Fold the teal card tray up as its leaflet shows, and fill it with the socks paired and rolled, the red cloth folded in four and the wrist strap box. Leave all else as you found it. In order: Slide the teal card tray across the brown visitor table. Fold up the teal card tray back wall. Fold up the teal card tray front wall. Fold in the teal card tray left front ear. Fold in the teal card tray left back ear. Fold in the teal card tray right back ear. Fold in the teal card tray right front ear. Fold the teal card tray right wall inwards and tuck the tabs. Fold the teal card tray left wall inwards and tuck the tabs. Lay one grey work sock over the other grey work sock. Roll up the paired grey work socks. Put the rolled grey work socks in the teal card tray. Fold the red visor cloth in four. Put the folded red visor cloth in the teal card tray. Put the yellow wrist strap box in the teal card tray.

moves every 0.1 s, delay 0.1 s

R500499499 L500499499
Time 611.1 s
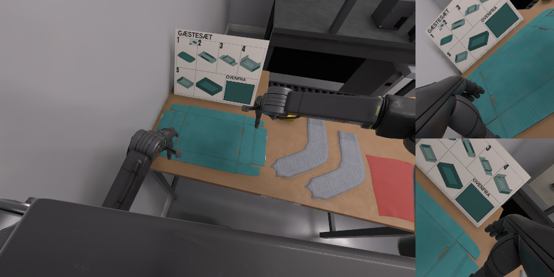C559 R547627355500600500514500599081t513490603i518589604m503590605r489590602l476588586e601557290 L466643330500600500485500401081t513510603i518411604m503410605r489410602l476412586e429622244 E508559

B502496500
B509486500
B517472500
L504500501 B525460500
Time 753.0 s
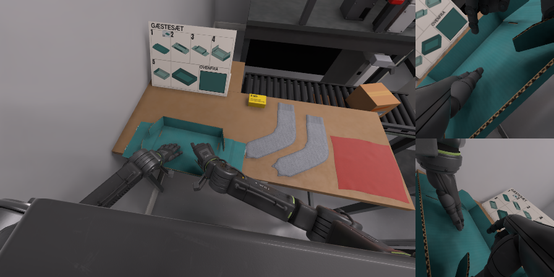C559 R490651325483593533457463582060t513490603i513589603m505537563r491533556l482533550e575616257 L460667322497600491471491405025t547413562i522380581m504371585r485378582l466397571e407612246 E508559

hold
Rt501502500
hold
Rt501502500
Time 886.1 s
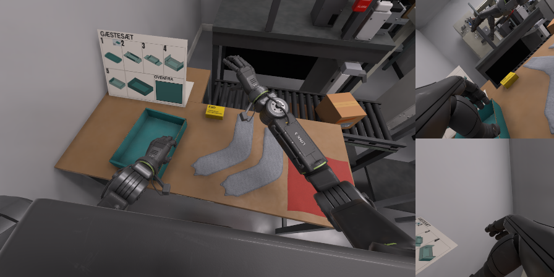C559 R518598375448545573476411538081t512490603i518589604m504590606r490590602l476588586e581608270 L469631318513590541472543414034t513484605i518438605m503437606r489437602l477436592e411609221 E508559

R624595492451558499500e486521469
R601594474444543495500e490513480
R575584461442527495500e494507489
R551571452444514497500e497503495
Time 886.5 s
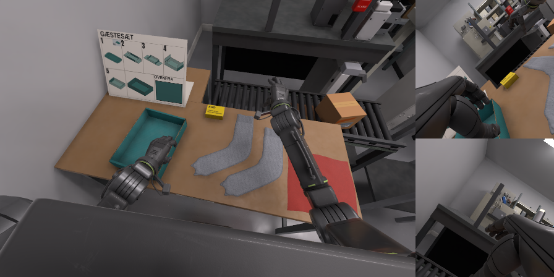C559 R563625377499577564521438575081t512490603i518589604m504590606r490590602l476588586e577614260 L469631318513590541472543414034t513484605i518438605m503437606r489437602l477436592e411609221 E508559

R532557449449504499500e499501497
R519543451457498501500e500500499
R510530458465495502500e501499500
R505519468475495503500e501499501
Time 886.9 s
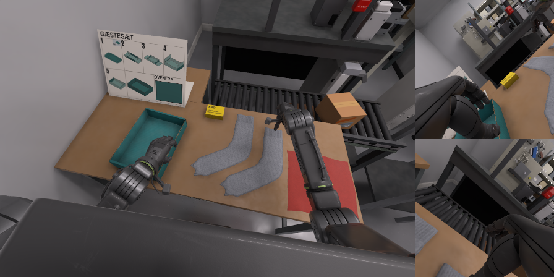C559 R573642364503597523526477594081t512490603i518589604m504590606r490590602l476588586e577615258 L469631318513590541472543414034t513484605i518438605m503437606r489437602l477436592e411609221 E508559

R503510479484496502500e501499502
hold
hold
R500500498
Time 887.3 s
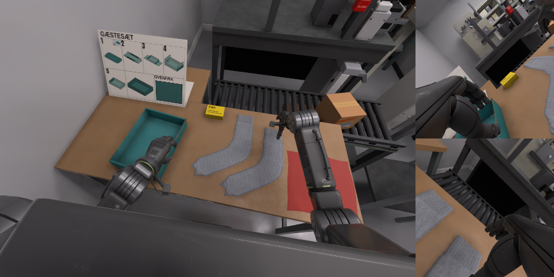C559 R575647355500600502522499597081t512490603i518589604m504590606r490590602l476588586e577615258 L469631318513590541472543414034t513484605i518438605m503437606r489437602l477436592e411609221 E508559

hold
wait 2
R500500499t500502501i500498501m500498500r500497500l500498501 L506500497499503501500t500502500i500498500m500499500r500498500l500498500
R500502499t500507501i500492501m500492499r500492500l501494503 L514501495497506502500t500505500i500495500m500495500r500495500l500495500
R500504499t500511501i500488501m500488499r500488500l501491504 L524502492495512503500r500495500
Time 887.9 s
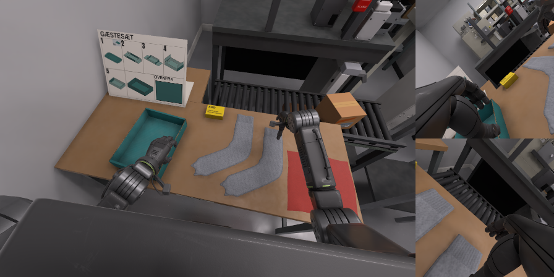C559 R575647355500600500522500598081t513490603i518588604m504589606r490588602l476587586e577615258 L469631318513591540471542414035t513485605i518437605m503437606r489436602l477435592e411609221 E508559

R500505500t500512501i500488500m500489500r500488500 L533503490493516504500
R500506500i500489500m500488501r500488500l500495503 L539504488492519505500
R500506500i500490500m499489500r500489500l500492502 L542504488492520505500l500499500
R500507500t500504498i500495500m499495500r500495500l500491502 L543504487491520506500
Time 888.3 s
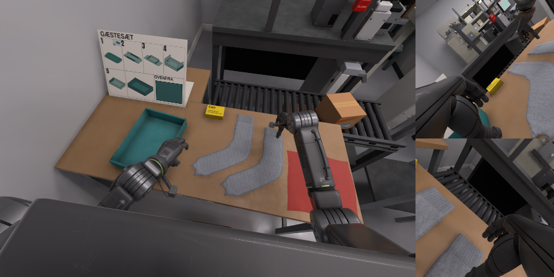C559 R575649355500600500522500598057t513504606i517573605m504574606r490573602l477579590e577615258 L479632315515594532456535417043t513489605i518433605m503432606r489432602l477431592e409611229 E508559

R500507500t500507499i500496500m500496500r500496500 L543504487491521506500
R500507500t500508500i500495500m500497500 L544504486491521506500
R500506500t500501500i500499500m500498500r500499500 L544505486491521506500
R500506500t500503500i500498500m500499500 L545508486492521506500
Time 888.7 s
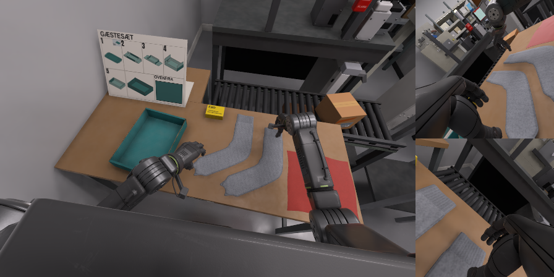C559 R575651355500600500522500598045t513510605i517566605m503568605r490568602l477570592e577616258 L492634311514597520438524426044t513489605i518433605m503432606r489432602l477430592e411614241 E508559

R500506500t500501500i500502500 L546512485492521506500
R500507500i500501500 L546516484493521506500
R500507500 L546520483494520507500
R500507500 L545522483494520507500
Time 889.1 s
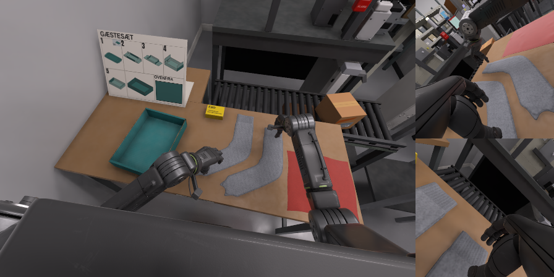C559 R575654355500600500522500598044t513511605i517567605m503568605r490568602l477570592e576616258 L505638306510599510422514439044t513489605i518433605m503432606r489432602l477430592e419618252 E508559

R500507500 L545524483495519508500
R500507500 L543525484495518507500
R500506500 L540526486496517507500
R500506500 L531527489497513505500
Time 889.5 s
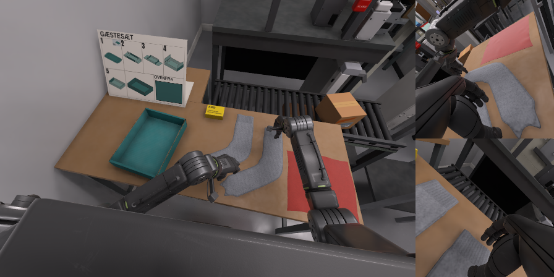C559 R575656355500600500522500598044t513511605i517567605m503568605r490568602l477570592e576616258 L518645302503600503411504455044t513489605i518433605m503432606r489432602l477430592e429621259 E508559

R499506500 L522528493498509503500
R499507500 L513528496
R499506500499500500500 L508527498
R499505500 L504523499
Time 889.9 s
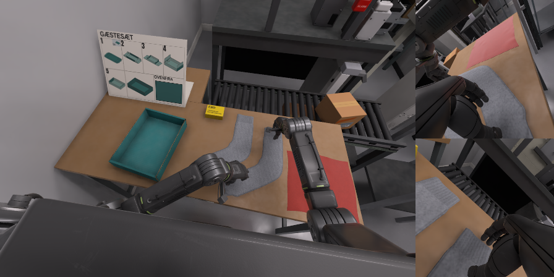C559 R575658356500600500522500598044t513511605i517567605m503568605r490568602l477570592e575616258 L525654300500600501407500464044t513489605i518433605m503432606r489432602l477430592e436622262 E508559

R500504500 L502518499
hold
R500501499 L500505500
L500502500500500500500
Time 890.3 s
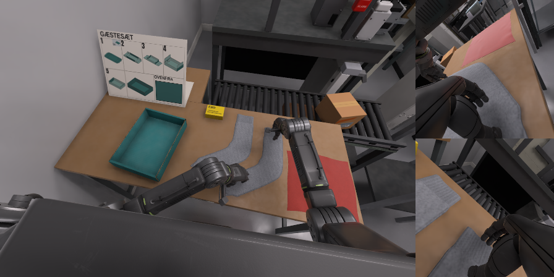C559 R575660356500600499522501598044t513511605i517567605m503568605r490568602l477570592e575616258 L526659299500600500407500464044t513489605i518433605m503432606r489432602l477430592e437622262 E508559

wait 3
L499499499
hold
R499499499
hold
hold
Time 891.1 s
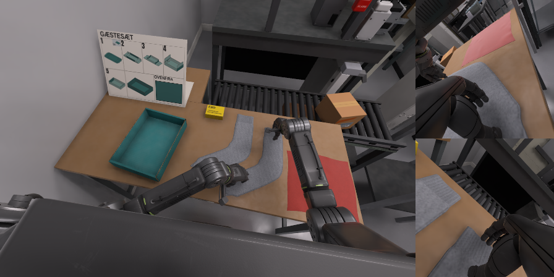C559 R575660356500600499522501598044t513511605i517567605m503568605r490568602l477570592e575616258 L526660300500600500407500464044t513489605i518433605m503432606r489432602l477430592e437622262 E508559

R499500499 L500501499
R499502499 L500502499
R499504499 L500505499
R499506499 L500506499
R499507499 L499508499
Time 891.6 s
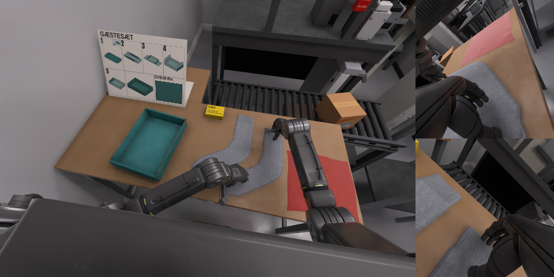C559 R575661356500600499522501598044t513511605i517567605m503568605r490568602l477570592e575616258 L526661300500600500407500464044t513489605i518433605m503432606r489432602l477430592e437622262 E508559

R499508499 L499508499
R499507500 L499508499
R500506499
L500503500
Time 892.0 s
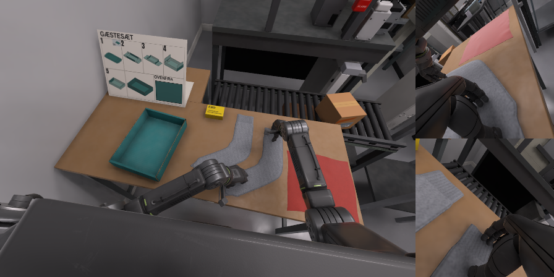C559 R574663356500600499522501598044t513511605i517568605m503568605r490568602l477570592e574616258 L526663300500600500407500464044t513489605i518433605m503432606r489432602l477430592e437622261 E508559

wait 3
Lt499500499
Rt500503500i500497500m500497500r500497500l500497500 Lt499496500i500503500m500504500r500503500l500504500
R499501498t500505500i500495500m500495500r500495500l500495500 L501501500t500495500i500505500m500505500r500505500l500505500
R499501497 L502501500t500495500m500505500r500505500l500505500
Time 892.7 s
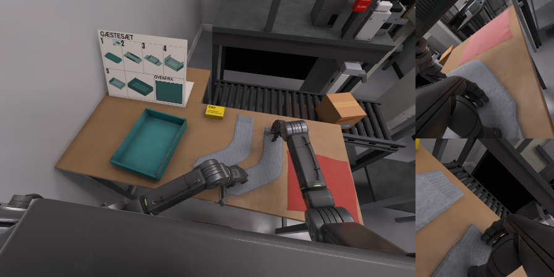C559 R575663356500600500522500598044t513511605i517568605m503568605r490568602l477570592e574616259 L527663300500600500407500464044t513489604i518433605m503433605r489432602l477430592e437622262 E508559

R499501496t500505500i500495500m500495500r500495500l500496500 L502501500t500495500i500505500m500505500r500505500l500505500
R499501495t500505500i500495500m500495500r500495500l500496500 L503501500i500505500m500505500r500505500l500505500
R499501495i500495500m500495500r500495500l500495500 L503501501t500496500i500505500m500505500r500505500l500505500
R499501495t500505500i500495500m500495500r500495500l500495500 L503501501t500496500i500505500m500505500r500505500l500505500
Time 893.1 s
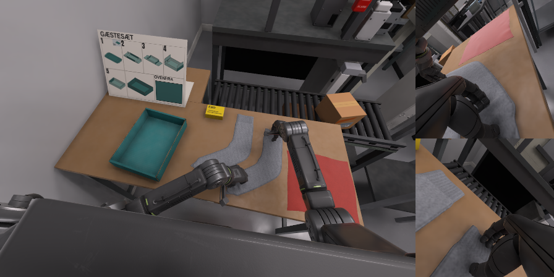C559 R574663356500600500522500598034t513516605i517563605m503562605r490562602l477565592e574616258 L527663300500600500407500464033t512484605i518438605m503438605r489438602l477437592e438622262 E508559

R499501495t500505500i500495500m500495500r500495500l500495500 L503501501t500495500i500505500m500505500r500505500l500505500
R499501495t500505500i500495500m500495500r500495500l500495500 L503501501t500495500i500505500m500505500r500505500l500505500
R499501495t500506500i500495500m500495500r500495500l500495500 L503501501t500495500i500505500m500505500r500505500l500505500
R499501495t500506500i500495500m500495500r500495500l500495500 L503501501t500495500i500505500m500505500r500505500l500505500
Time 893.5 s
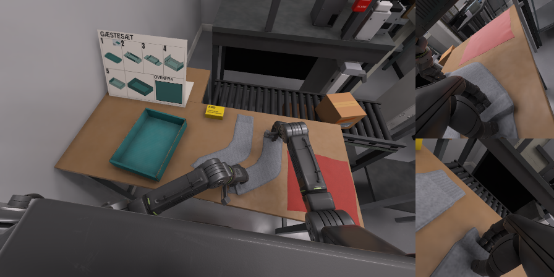C559 R574663354500600500522500598024t513520605i517557605m503556605r490556602l477558592e574617257 L528663301500600500407500464024t512480605i518444605m503444605r489444602l477443592e439622262 E508559

R499501495t500506500i500495500m500495500r500495500l500495500 L503501501t500495500i500505500m500505500r500505500l500505500
R499501495t500506499i500495500m500495500r500495500l500495500 L503501501t500494500i500505500m500505500r500505500l500505500
R499501495t500507499i500495500m500495500r500495500l500495500 L503501501t500494500i500505500m500505500r500505500l500505500
R499501494i500495500m500495500r500495500l500494500 L503501500t500494500i500506500m500505500r500505500l500505500
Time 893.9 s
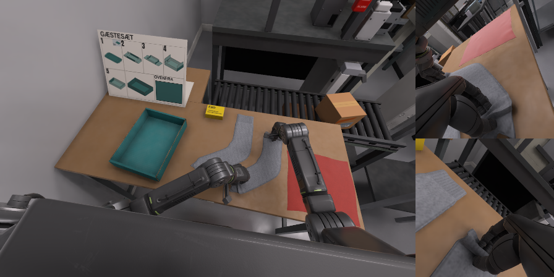C559 R574663353500600500522500598011t513527605i517550605m503549605r490549602l477552592e574617256 L530663301500600500407500464011t512474605i518450606m503451605r489451602l477450592e440622263 E508559

R499501494t500505500i500494500m500495500r500495500l500494500 L503501500t500494500i500506500m500505500r500505500l500505500
R499501495t500504500i500494500m500495500r500495500l500494500 L503501500t500493500i500506500m500505500r500506500l500505500
Rt500505500i500494499m500495500r500495500l500494500 Lt501492499i500507498m500506499r500506500l500505500
Rt500507500i500493498m500494500r500495500 Lt501492499m500506499l500505500
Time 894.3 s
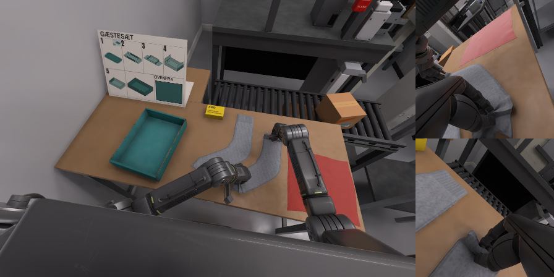C559 R574663352500600500522500598002t513530605i517545606m503544606r490543602l476545592e574618254 L531663301500600500407500464002t512471606i518456606m503456606r489457603l477456592e441622263 E508559

R500502498t500505499i500497499m500499499 L500502500t502484495i499508497m501504498
Rt502523491i499487495m501494497 Lt504468486i498515493m501508496
Rt505537480i497479490m501489494 Lt507455473i496523487m501512492
Rt507544471i496474485m501486492 Lt508454470i496525485m501513492
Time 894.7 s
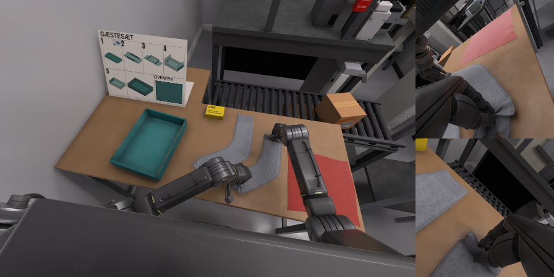C559 R573663352500600500522500598000t512530606i518544606m503542606r490539602l476541592e574618254 L531663302500600500407500464000t512470606i518458605m503458606r489461603l477460592e442622263 E508559

hold
Ri496476486 Lt507455471
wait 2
Li496526485
hold
R500500499 L499499500
R500497499 L499497500i496526485
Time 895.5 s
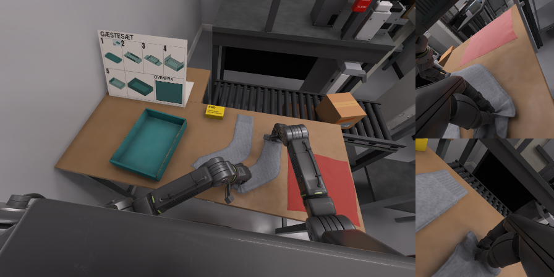C559 R573663352500600500522500598000t513533605i518543606m504542606r490539602l476540592e575618254 L531663302500600500407500464000t512468606i518457606m504458606r489461603l477460592e442622263 E508559

R499493499 L499493501
R498489500 L498489501
R497484501 L497484501
R495480502 L495480501
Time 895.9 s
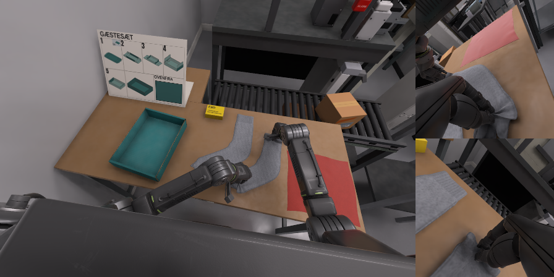C559 R573661351500600499522501598000t513533605i518543606m504542606r490539602l476540592e574618254 L531661302500600500407500464000t511467605i519457606m504458606r489461603l477460592e441622263 E508559

R493477503 L493477503
R491474505 L491475505
R490473506 L489474506
R489472507 L489473506
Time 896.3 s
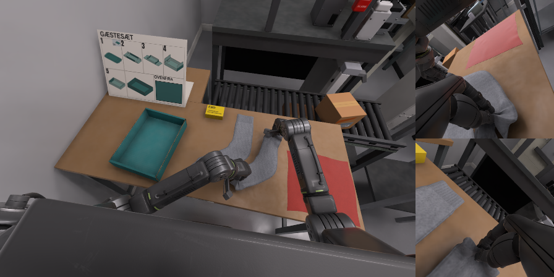C559 R571655353500600499522501598000t513533605i518543606m504542606r490539602l476540592e574617255 L529655303500600500407500464000t511467605i519457606m504457606r489461603l477460592e440622265 E508559

R488473507 L488473507
R487473507 L487473508
R485473509 L485474509e488493517
R483474510 L484475509e483490523
